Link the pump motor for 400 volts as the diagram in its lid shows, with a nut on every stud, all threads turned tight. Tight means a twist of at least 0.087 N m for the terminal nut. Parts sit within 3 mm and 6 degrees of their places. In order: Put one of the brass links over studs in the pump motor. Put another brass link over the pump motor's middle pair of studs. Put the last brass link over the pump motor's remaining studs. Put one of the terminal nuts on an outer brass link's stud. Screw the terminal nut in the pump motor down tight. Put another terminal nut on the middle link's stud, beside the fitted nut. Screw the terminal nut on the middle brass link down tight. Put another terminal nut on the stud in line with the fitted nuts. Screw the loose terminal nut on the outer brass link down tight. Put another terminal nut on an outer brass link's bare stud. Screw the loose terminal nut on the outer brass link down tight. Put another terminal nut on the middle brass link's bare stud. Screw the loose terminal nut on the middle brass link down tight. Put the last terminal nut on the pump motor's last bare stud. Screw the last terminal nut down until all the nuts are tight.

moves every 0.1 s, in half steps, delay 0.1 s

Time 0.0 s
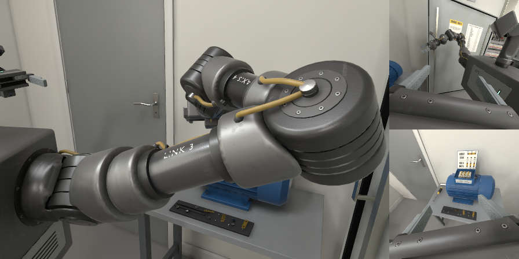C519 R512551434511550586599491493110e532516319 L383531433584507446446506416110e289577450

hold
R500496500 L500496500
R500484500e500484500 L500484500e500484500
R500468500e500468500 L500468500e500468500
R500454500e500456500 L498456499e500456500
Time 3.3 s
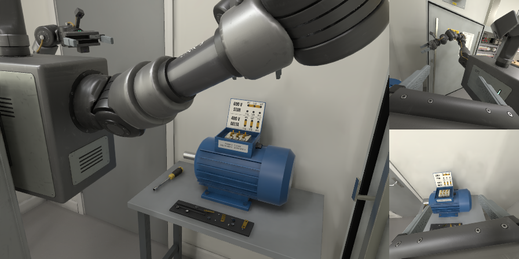C519 R547522447536550579593491463110e531486331 L424502484564507423423506436110e339548529

R500498496 B556497456
B549498463
B540498471
B528499479
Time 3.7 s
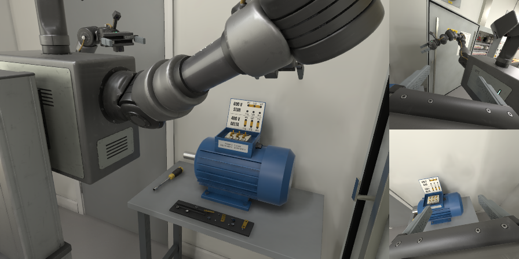C519 R563522449545550574587491452110e532486335 L446502501554507416416506447110e364548554

R497498497 B517499487
R495496496e507506504
hold
hold
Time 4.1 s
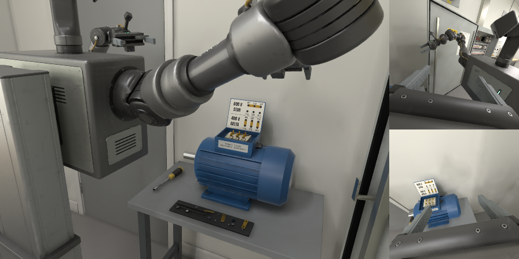C519 R564522449546550573587491451110e534487337 L448502503553507415415506447110e370548559

L498498499
hold
hold
hold
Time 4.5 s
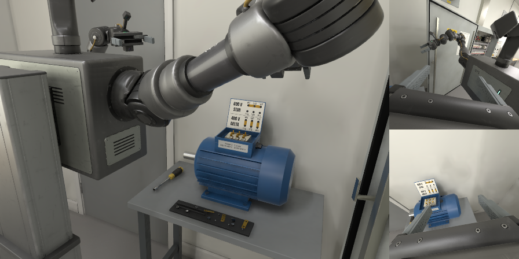C519 R564522449546550573587491451110e533487336 L448502503553507415415506448110e370548559

hold
B500500500
R500502500
R504506501503502505500
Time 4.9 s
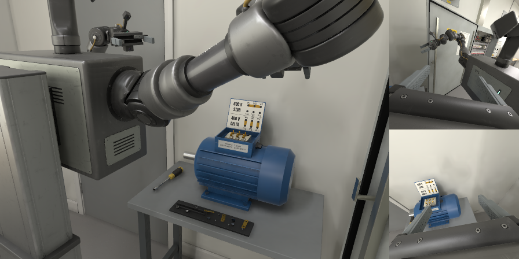C519 R564522449546550573587492451110e533487336 L448502503553507415415506448110e370548559

R506514502505506512500
R510520501509512519500
R512530501514516526500e522528504
R514540504516518535500e530540504
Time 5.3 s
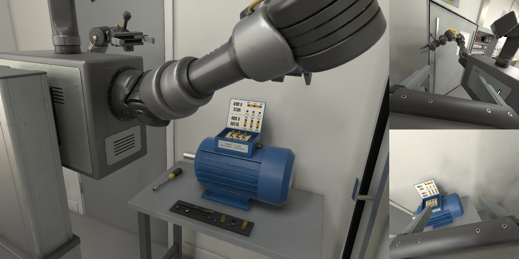C519 R566527449545551573582510443110e536491337 L447502503553507415415506448110e370548559

R515552506518522542500e533544507
R516564508518526548500e538550512
R511574513519528553500e543558518
R506580518520532557500e544562520
